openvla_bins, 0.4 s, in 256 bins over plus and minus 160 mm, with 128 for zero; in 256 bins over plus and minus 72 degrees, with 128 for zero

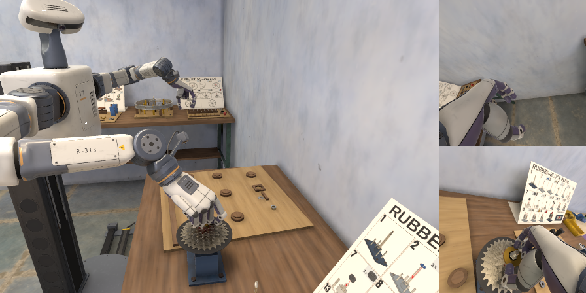R -37 179 619, 10 85 52, 88 17 -45, 20, tips 18 22 107, 17 70 108, 6 45 63, -10 43 56, -22 42 51. L -171 -207 1330, 1 93 36, -81 22 -54, 55, tips 15 -12 124, 24 -82 125, 7 -82 125, -10 -40 66, -21 -39 59. Base. Camera 526, 0 -93 -36

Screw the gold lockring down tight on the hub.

128 128 128 129 160 141 13 128 128 128 128 128 128 128 128 128 128 128 128 128 128 128 128 128 128 128 128 128 148 128 128 128 128 128 128 128 128 128 128 128 128 128 128 128 128 128 128
